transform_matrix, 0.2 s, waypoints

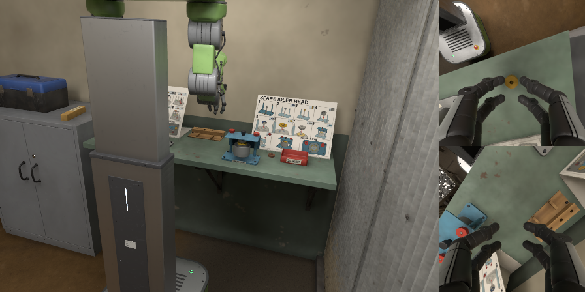R 494 -121 203, 0 0 -100, 72 69 0, 39, tips 18 -28 146, 18 28 146, -18 27 146, -18 -27 146. L 335 415 51, 0 0 -100, 34 94 0, 24, tips 19 20 146, 18 -20 147, -18 -20 147, -18 19 147. Base. Camera -987 -561 626, 89 25 -37, 28 -96 4
right matrix: -0.691 0.723 -0.002 0.494 0.723 0.691 -0.002 -0.121 0.000 -0.003 -1.000 0.203; gripper: 0.039; thumb: 0.018 -0.028 0.146; index: 0.018 0.028 0.146; middle: -0.018 0.027 0.146; ring: -0.018 -0.027 0.146
left matrix: -0.939 0.345 0.002 0.335 0.345 0.939 0.000 0.415 -0.001 0.000 -1.000 0.051; gripper: 0.024; thumb: 0.019 0.020 0.146; index: 0.018 -0.020 0.147; middle: -0.018 -0.020 0.147; ring: -0.018 0.019 0.147
base: 0.000 0.000 0.000

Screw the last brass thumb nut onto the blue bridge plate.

right matrix: -0.691 0.723 -0.002 0.494 0.723 0.691 -0.003 -0.121 -0.001 -0.003 -1.000 0.203; thumb: 0.018 -0.027 0.146; index: 0.018 0.027 0.146
left matrix: -0.939 0.344 0.002 0.333 0.344 0.939 0.000 0.414 -0.002 0.001 -1.000 0.040; gripper: 0.023; thumb: 0.018 0.020 0.147; index: 0.018 -0.020 0.146; ring: -0.018 0.020 0.147
